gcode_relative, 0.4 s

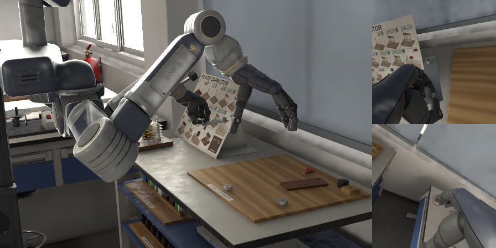R 401 -492 359, 0 0 -100, 97 -26 0, 96, tips 15 -12 123, 21 106 124, 4 106 125, -13 107 122, -28 104 102. L 610 266 172, 15 -27 -95, -87 -49 0, 5, tips 17 -32 106, 18 -60 109, 7 -45 63, -10 -43 56, -22 -42 51. Base. Camera -177 -1483 651, 37 90 -24, 92 -39 -5

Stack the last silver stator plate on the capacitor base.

T1 G91 G1 X0.1 Y0.4 Z0.1
T2 G91 G1 X-2.5 Y37.6 Z0.0 A0.1 B0.1 C6.8 S0.0
